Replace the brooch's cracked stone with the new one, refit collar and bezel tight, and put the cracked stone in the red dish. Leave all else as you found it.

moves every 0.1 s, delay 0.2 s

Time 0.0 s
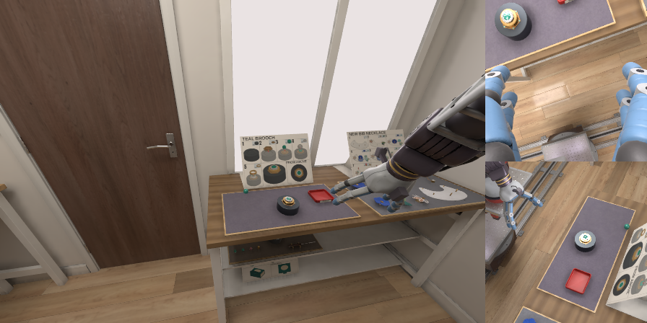C526 R590582346502589546599505486126t518426647i518574647m482574647r482426647e543481248

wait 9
R499501501500501501500
R494504509497504504500t500504500i500496500m500496500r500504500
R488509519495508508500t500507500i500493500m500493500r500507500
R482514529492512511500t500510500i500491500m500491500r500509500
R478517534490516513500t500510500i500490500m500490500r500510500
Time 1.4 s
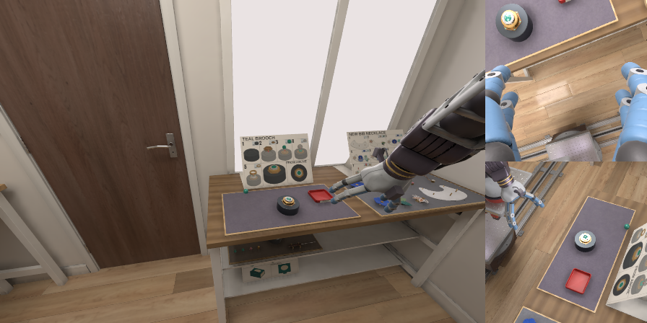C526 R588583349500590544598508482126t518429647i518571647m482571647r482429647e544481249

R475520539488518513500t500508500i500490500m500490500r500510500
R474520540487519511500t500506500i500489500m500489500r500511500
R474520541488519509500t500505500i500489500m500489500r500511500
R474520541488520507500t500506500i500489500m500489500r500511500
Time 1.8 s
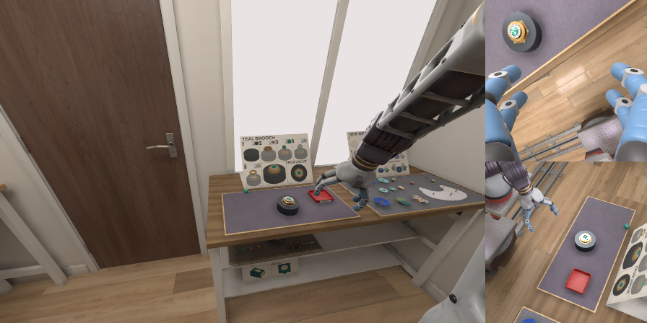C526 R580589360494594533591519462104t518440647i518560647m482560647r482440647e552482265

R473521541489521504500t500507500i500489498m500489498r500511498
R473521540489522502500t500508500i500489493m500489493r500511493
R473522539490523501500t500508500i500489489m500489489r500511489
R475524539491524499500t500508496i500490486m500490486r500510486
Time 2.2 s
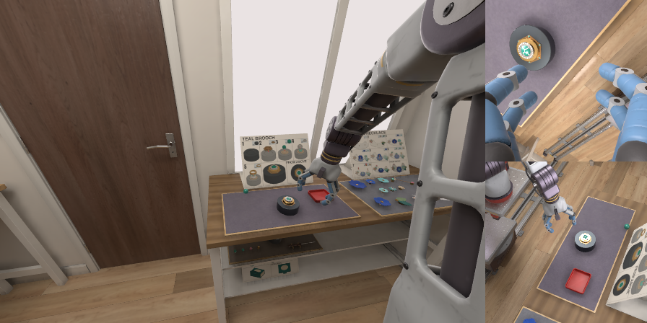C526 R568599379492598516572517432079t518449647i518544646m482544646r482456646e555487287

R476527535492526498500t500508492i500496493m500496493r500503493
R479528530493527497500t500509490i500498495m500498495r500502495
R484526523494525497500t500506492
R489520517496521498500t500504495
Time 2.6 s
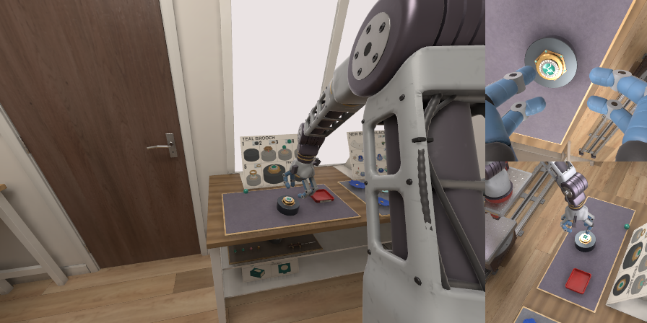C526 R559607392497600506548507413058t518459643i518533633m482533633r482467633e552496307

R495511508499512499500t500502496
R498504503500505500500t500503496
Rt500503500i500495498m500495498r500505498
Rt500499501i500500499m500500499r500500499
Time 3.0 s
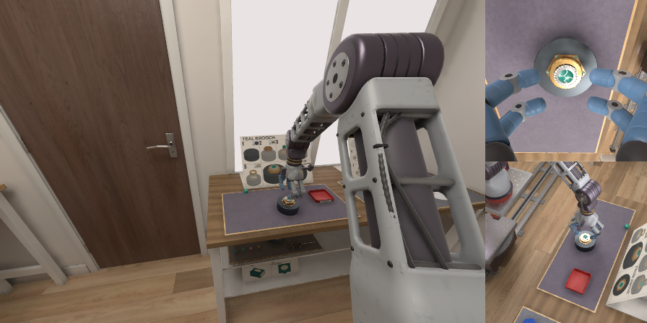C526 R554616399501600500521500402050t518466634i518532631m482532631r482468631e549504318

R500501499t500501500i500499500m500499500r500501500
R501510500500501500500t500501497i500502501m500502501r500498501
R501518500500502500500
R501523501
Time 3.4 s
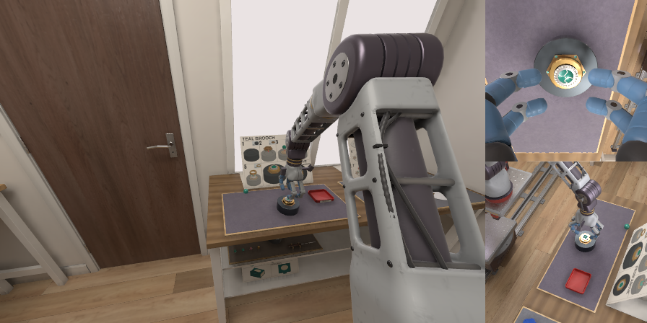C526 R554616399500600500520500402048t518467633i518531630m482531630r482469630e549504318

R500520500
R500515500
R500509500t500501500i500498500m500498500r500502500
R500504500t500504500i500495500m500495500r500505500
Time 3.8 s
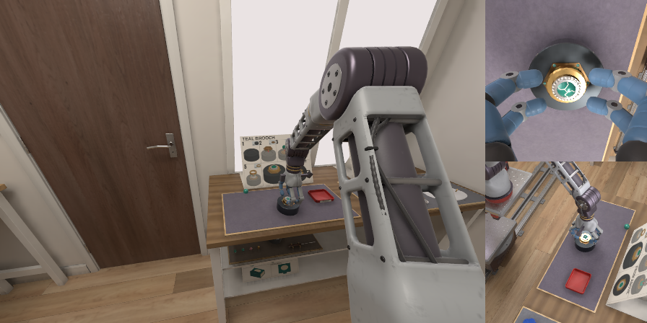C526 R554625399500600500519499402047t518468631i518532631m482532631r482468631e550507322

R500503500i500495500m500495500r500505500
Rt500504500i500495500m500495500r500505500
Rt500505500i500495500m500495500r500505500
Rm500499500
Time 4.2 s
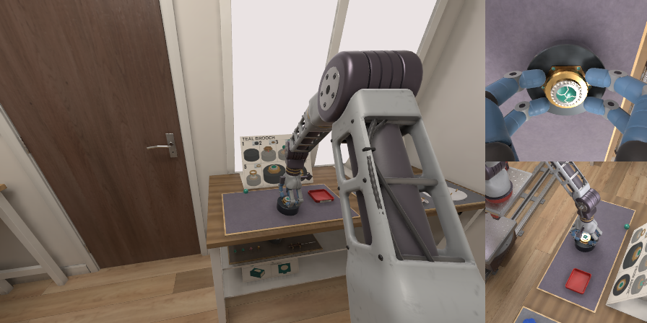C526 R554627399500600500519500402039t518472631i518527631m482527631r482473631e550508323

Ri500499500m500501500r500500499
Rt500501498i500494497m500493497r500506497
Rt500508496i500483492m500481492r500517492
R500500500500497500500t500510495i500481490m500480490r500519491
R500500500500477500500t500509496i500482492m500482492r500518492
R500500500500455500500
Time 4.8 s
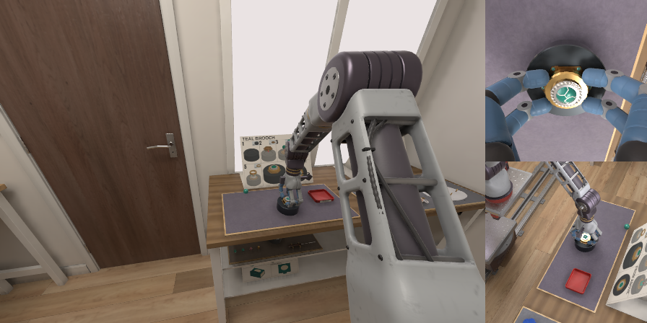C526 R554627399500600500519500402033t518475630i518524630m482526630r482475630e550508323

R500500500500443501500t500510495i500481491m500481491r500520491
R500500500500441501500i500481490m500480490
R500500500500441500500
R500500500500441500500i500482491m500481491
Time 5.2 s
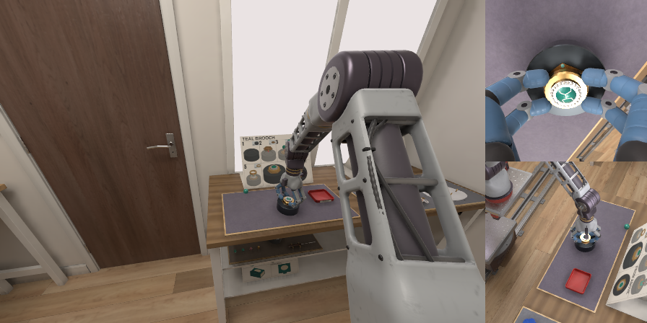C526 R554627399500600500564500423033t519475630i518524631m482525630r482475630e550508323

R500500500500441500500
R500500500500441500500t500509496i500483492m500483492r500519492
R500500500500441500500
R500500500500441500500i500484492r500518492
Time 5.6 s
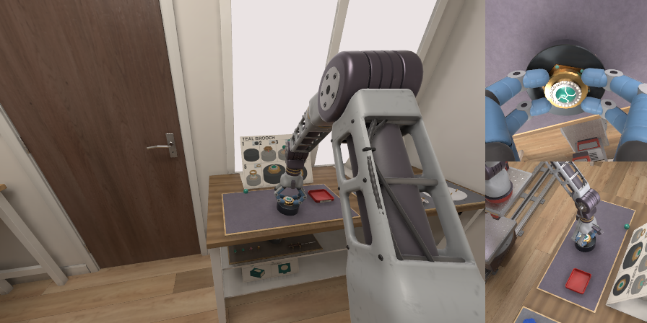C526 R554627399500600500599500485033t519475630i518524630m482525630r482474630e550508323

R500500500500441500500m500484493
R500500499500441500500t499508496i500485493
R501500500500441500500
R501500500500441500500r500517493
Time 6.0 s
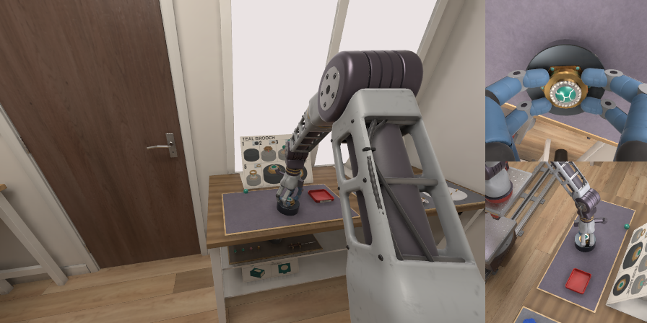C526 R554627399500600500577500563033t519475630i518524630m482525630r482474631e550508323

R501500500500441500500
R501500500500441500500
R501500500500441500500
R501500500500441500500
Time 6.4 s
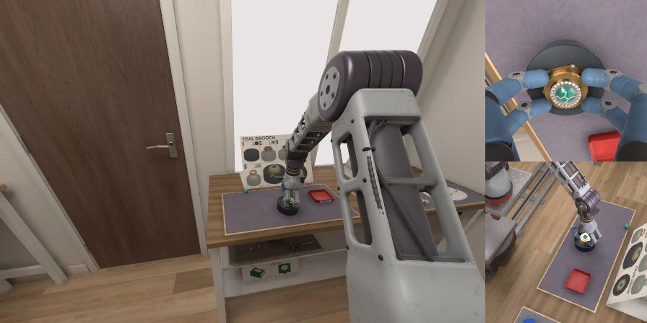C526 R554626399500600500495500600033t518475631i518524630m482525631r482474631e550508323

R501500500500441500500
R501500501500441501500
R501500501500441501500
R501500501500441500500
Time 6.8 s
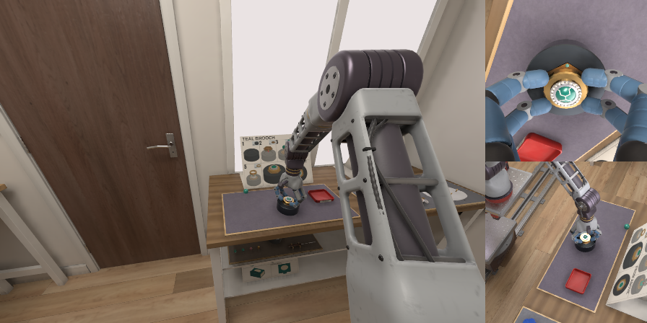C526 R554626399500600500423500564033t518475631i518524630m482525631r482474631e550508323

R501500501500441500500
R501500501500441500500
R501500501500441500500
R501500501500441500500t500506497i500489495m500488495r500512495
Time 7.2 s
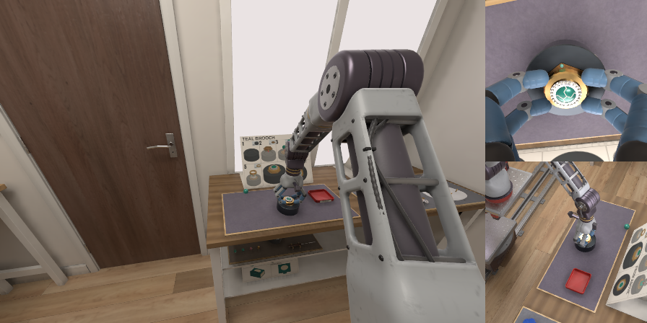C526 R554626399500600500401500486033t518475631i518524631m482525631r482475631e550508323

R500500501500441500500t500502499i500496499m500496499r500505499
R500500501500445500500t500499500i500501500m500500501r500500501
R500500501500464500500m500501500r500499500
R500500501500485500500t500498500i500501500m500501500
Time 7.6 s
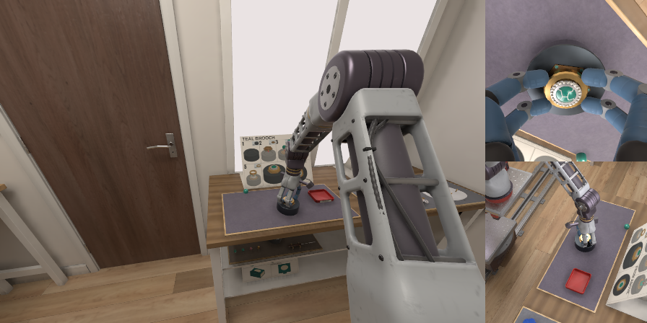C526 R554626399500600500444500417033t518475631i518524631m482525631r482475631e550508323

Ri500501500m500501500r500498500
Rt500497500i500503500m500503500r500497500
R500500500500504500500t500495500i500507499m500507499r500494500
R500501500500524500500i500506500
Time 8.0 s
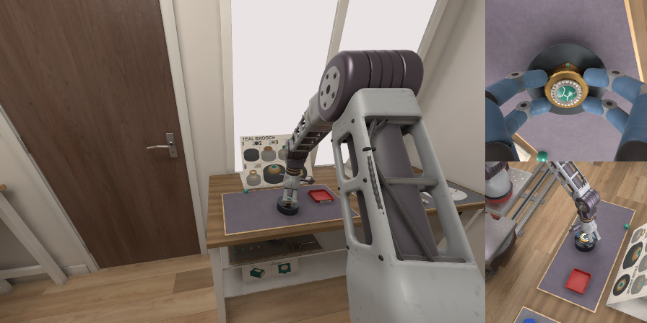C526 R554626399500600500473500404037t518473631i518526631m482526631r482473631e550508323

R500501500500545500500m500503500r500497500
R500501500500556500500i500501500
R500500500500559500500
R500500500500559500500
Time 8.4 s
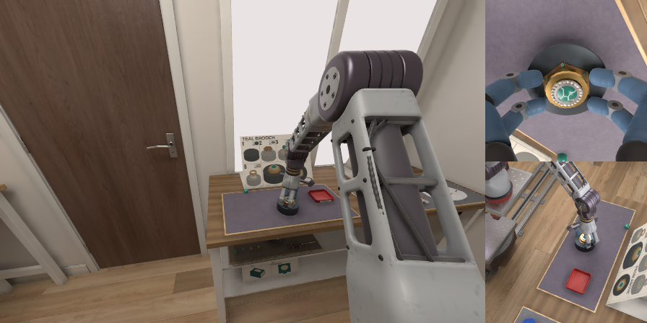C526 R554627399500600500445500417048t518468631i518532631m482532630r482468631e550508323

R500500500500559500500
R500500500500559500500
R500500500500559500500
R500500500500559500500
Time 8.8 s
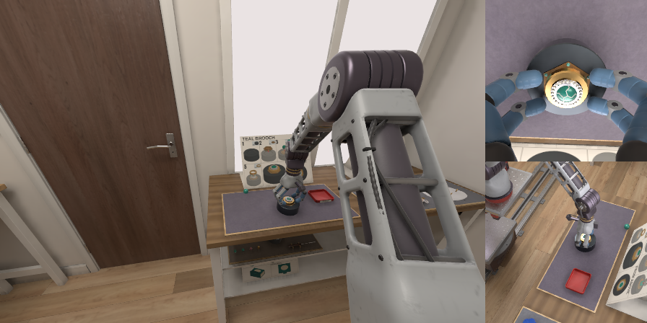C526 R554627399500600500401500484048t518468631i518532631m482532631r482468631e550508323

R500500500500559500500
R500500500500559500500
R500500500500559500500
R500500500500559500500
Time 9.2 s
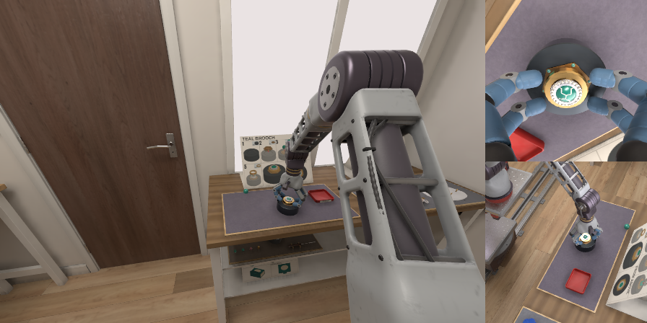C526 R554627399500600500422500563048t518468631i518532631m482532631r482468631e550508323

R500500500500559500500
R500500500500559500500
R500500500500559500500
R500500500500559500500
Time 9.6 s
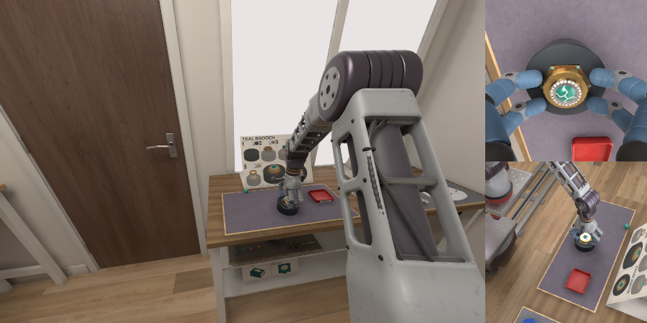C526 R554627399500600500494500600048t518468631i518532631m482532631r482468631e550508323

R500500500500559500500
R500500500500559500500
R500500500500559500500
R500500500500560500500
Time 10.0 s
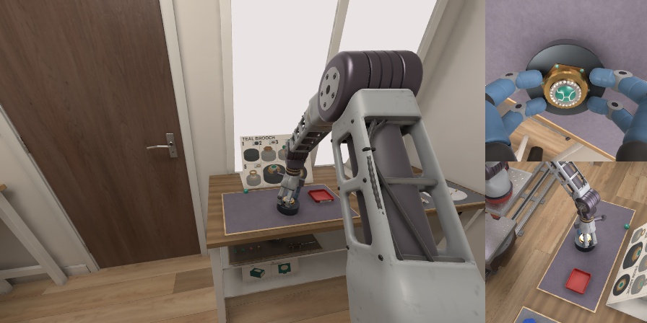C526 R554627399500600500562500579048t518468631i518532631m482532631r482468631e550508323

R500500500500560500500
R500500500500559500500
R500500500500559500500t500501500i500498500m500498500r500502500
R500500500500559500500t500504500i500495500m500495500r500505500
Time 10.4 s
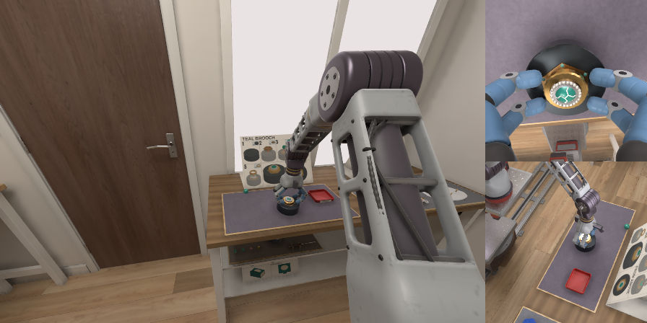C526 R554627399500600500600500496048t518468631i518532631m482532631r482468631e550508323

R500500500500559500500
R500500500500559499500t500504500i500495500m500495500r500505500
R500500500500551499500t500505500i500495500m500495500r500505500
R500500500500513500500i500495500m500495500r500504500
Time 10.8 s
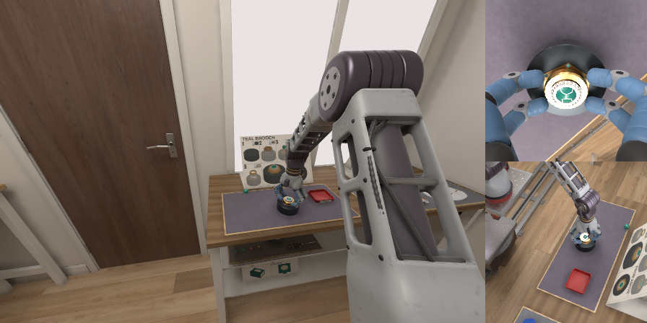C526 R554627399499600500564501423042t518471631i518529631m482529631r482472631e550508323

R500500500500470500500t500503500i500499500m500500499r500500499
R500500500500446500500t500499499i500497498m500497498r500504498
R500500500500441500500t500502498i500493497m500492497r500508497
R500500500500441500500t500505497i500489495m500488495r500512495
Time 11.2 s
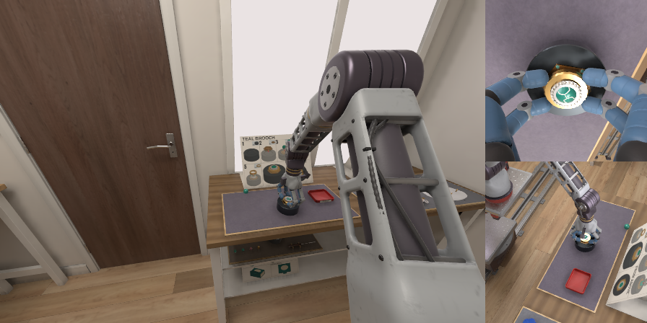C526 R554627399500600500546500411034t518475631i518525631m482526631r482474631e550508323

R500500500500441500500i500490496m500489496
R500500500500441500500
R500500500500441500500
R500500500500441500500
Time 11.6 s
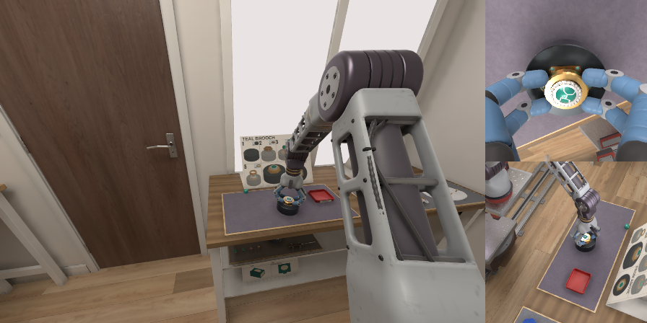C526 R554627399500600500596500474034t518474630i518524630m482525630r482475630e550508323

R500499500500441500500
R501499500500441500500
R501500500500441500500
R501500500500440500500
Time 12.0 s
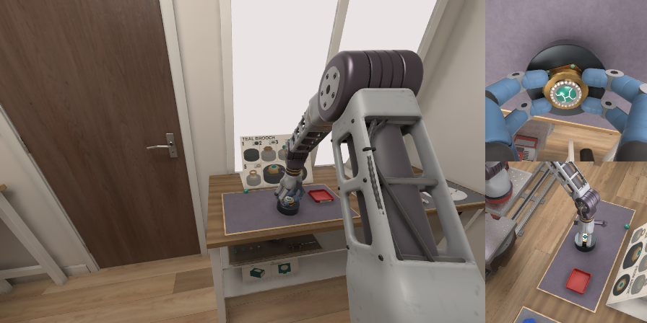C526 R554627399500600500584500553034t518474630i518524630m482525630r482475630e550508323

R501500500500440500500
R501500500500441500500
R501500500500441500500
R501500500500441500500
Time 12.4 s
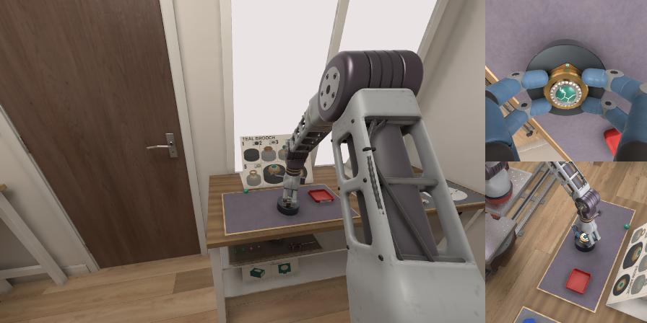C526 R554627399500600500527500596034t518474630i518524630m482525630r482474630e550508323

R501499500500441500500
R501500500500441500500
R501500501500441500500
R501500501500441500500
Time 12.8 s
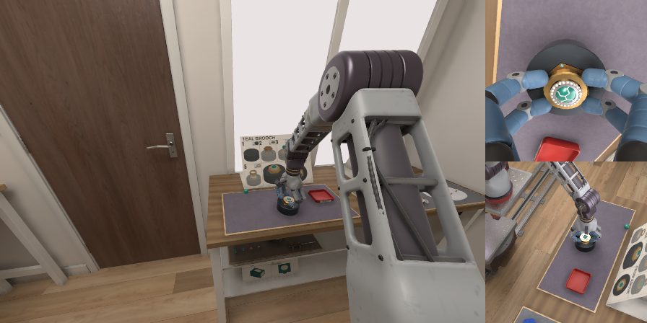C526 R554627399500600500438500579034t518474630i518524630m482525630r482475630e550508323

R501500501500441500500
R501499501500441500500
R501499501500441500500
R501500501500441500500
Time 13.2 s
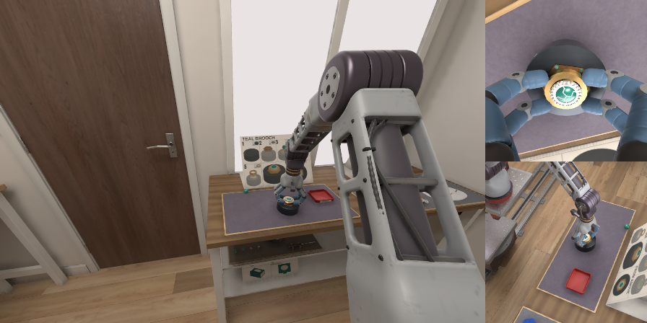C526 R554627399500600500400500508034t518474630i518524630m482525630r482475630e550508323

R501500501500441500500t500504498i500492497m500492497r500509497
R501500501500441500500t500501499i500497499m500497499r500503499
R500500501500444500500t500499500i500501500m500501500r500499500
R500500501500464500500
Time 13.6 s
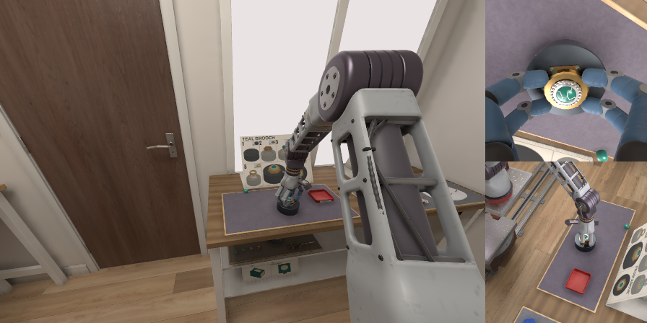C526 R554626399500600500420500439034t518474630i518524630m482525630r482475630e550508323

R500500500500485500500t500498500i500501500m500501500
Rt500498500i500501500m500501500r500498500
Rt500496500i500503500m500503500r500496500
R500500500500504500500t500495500i500506500m500506500r500495500
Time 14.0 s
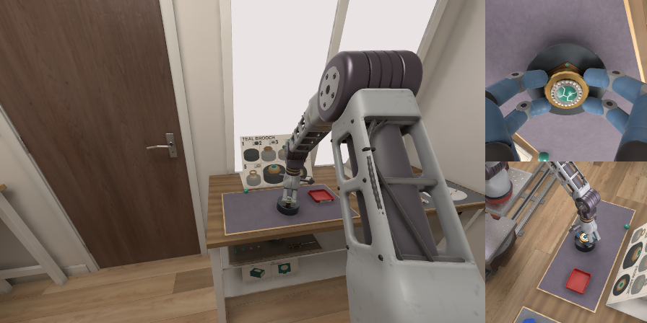C526 R554626399500600500472500404037t518473630i518526630m482526631r482474631e550508323

R500500500500523500500t500496501m500505500r500496500
R500500500500545500500
R500500500500557500500
R500500500500559500500
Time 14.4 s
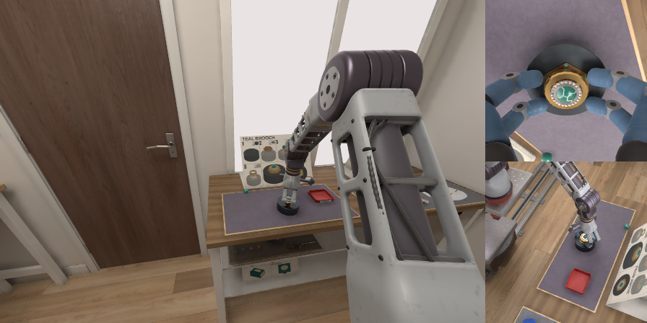C526 R554626399500600500461500408047t518468630i518531631m482531631r482469631e550508323

R500500500500559500500
R500500500500559500500
R500500500500559500500
R500500500500559500500
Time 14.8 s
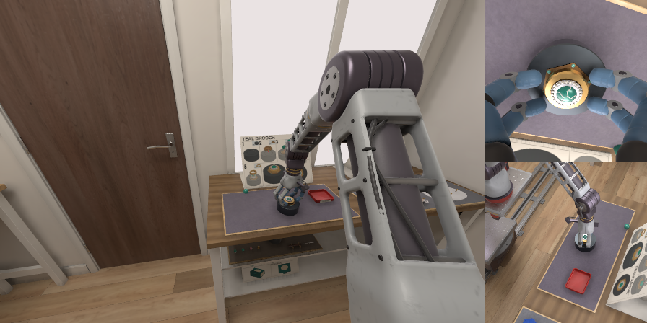C526 R554626399500600500411500455049t518468631i518532631m482532631r482468631e550508323

R500500500500559500500
R500500500500559500500
R500500500500559500500
R500500500500559500500
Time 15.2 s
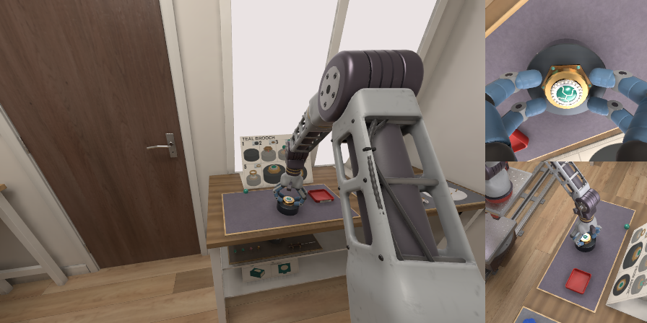C526 R554626399500600500411500546049t518468631i518532631m482532631r482468631e550508323

R500500500500559500500
R500500500500559500500
R500500500500559500500
R500500500500559500500
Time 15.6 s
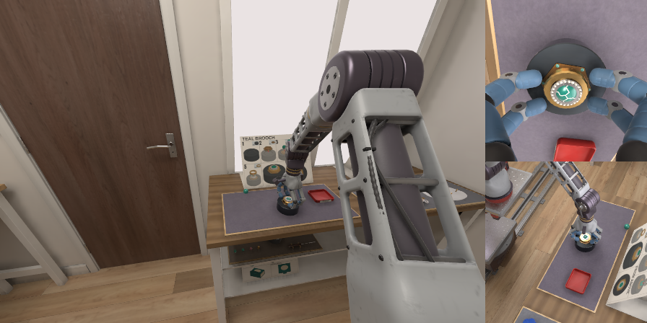C526 R554626399500600500464500593049t518468631i518532631m482532631r482468631e550508323

R500500500500559500500
R500500500500559500500
R500500500500559500500
R500500500500559500500
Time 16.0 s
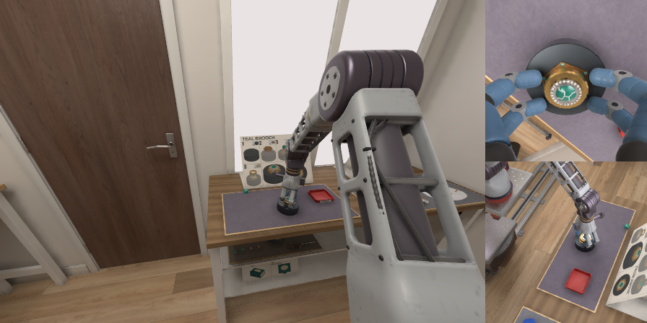C526 R554626399500600500554500584049t518468631i518532631m482532631r482468631e550508323

R500500500500559500500
R500500500500559500500
R500500500500559500500
R500500500500559500500t500502500i500498500m500498500r500502500
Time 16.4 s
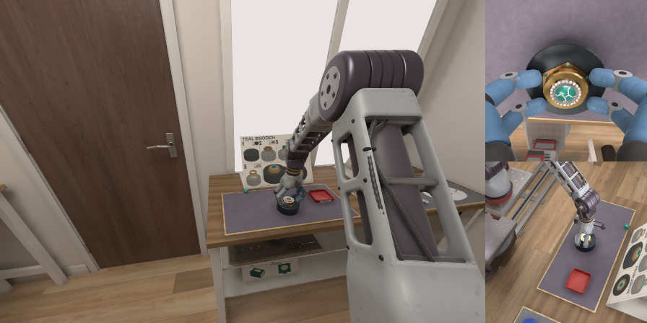C526 R554626399500600500599500517049t518468631i518532631m482532631r482468631e550508323

R500500500500559500500t500505500i500495500m500495500r500505500
R500500500500559500500
R500500500499559500500i500495500m500495500r500505500
R500500500499551500500t500505500i500495500m500495500r500505500
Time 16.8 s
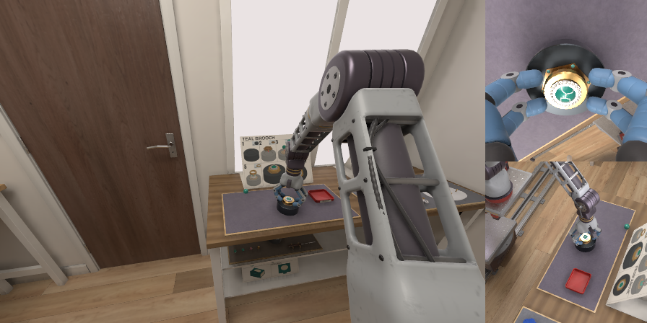C526 R554627399500600500585501447047t518469631i518531631m482531631r482469631e550508323

R500500501500512500500i500495500m500495500
R500500500500470500500t500501500i500497500m500500499r500499500
R500500500500446500500t500500498i500496498m500496498r500504498
R500500500500441500500t500503498i500493497m500492497r500509497
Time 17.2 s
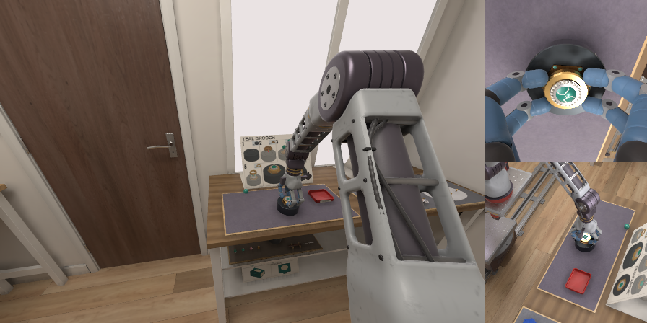C526 R554626399500600500531500405035t518475631i518525631m482526631r482474631e550508323

R500500500500441500500t500505497i500490495m500489496r500513495
R500500500500441500500r500512495
R500500500500441500500
R500500500500441500500
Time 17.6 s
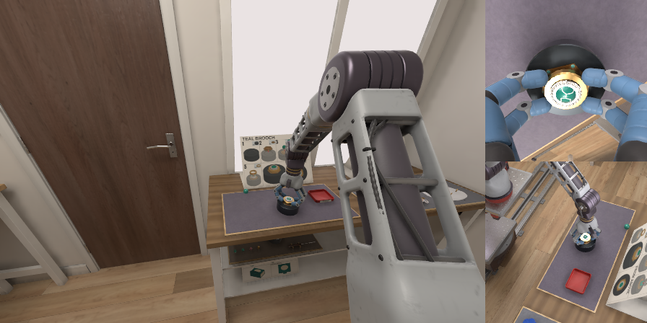C526 R554626399500600500584500446034t518474630i518524630m482525630r482474631e550508323

R500500500500441500500
R500500500500441500500
R500500500500441501500
R501500500500441501500
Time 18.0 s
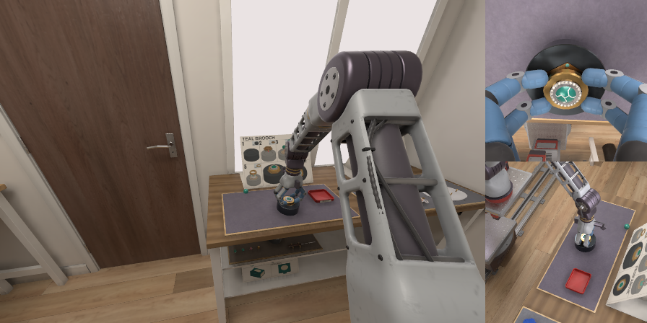C526 R554626399500600500594500535034t518474630i518524630m482525630r482474631e550508323

R501500500500441500500
R501499500501441500500
R501499500500440500500
R501500500500441500500
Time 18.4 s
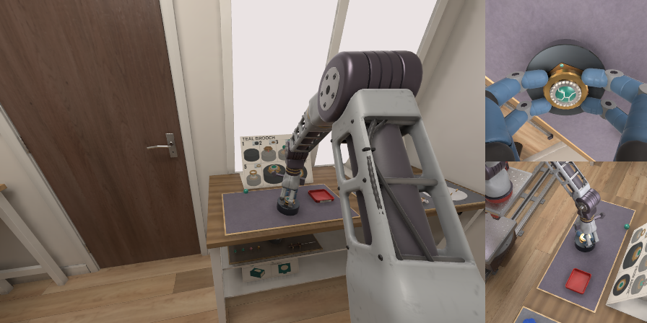C526 R554626399500600500546500589034t518474630i518524630m482525630r482474631e550508323

R501500500500441500500
R501499500500441501500
R501499500500441501500
R501500500500441500500
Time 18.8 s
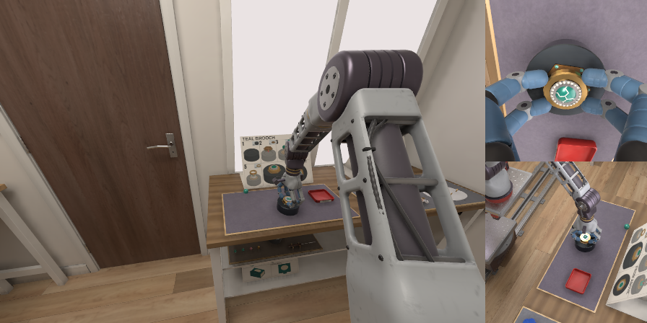C526 R554626399500600500456500590034t518474630i518524630m482525630r482474631e550508323

R501500501500441500500
R501499501500441500500
R501499501500441500500
R501499501500441500500
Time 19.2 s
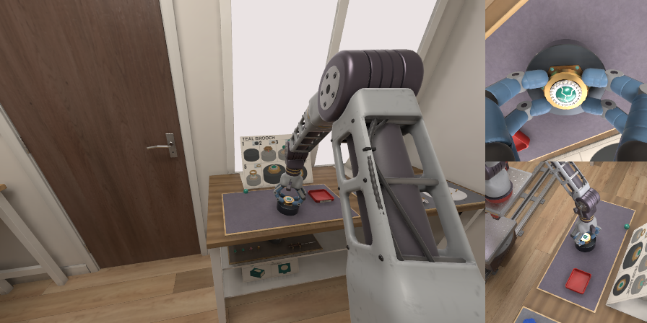C526 R554626399500600500404500528034t518474630i518524630m482525630r482474630e550508323

R501499501500441500500
R501499501500441500500t500504499i500492497m500492498r500509497
R501499501500440500500t500501499i500497499m500497499r500503499
R500500501500444500500t500499500i500501500m500501500r500499500
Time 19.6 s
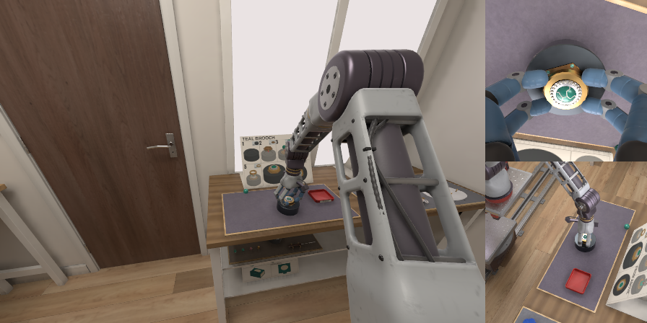C526 R554626399500600500415500448034t518474630i518524630m482525630r482474630e550508323

R500500501500464500500
R500500501500485500500t500498500i500501500m500501500r500499500
Rt500498500i500501500m500501500r500498500
Rt500496500i500503500m500503500r500497500
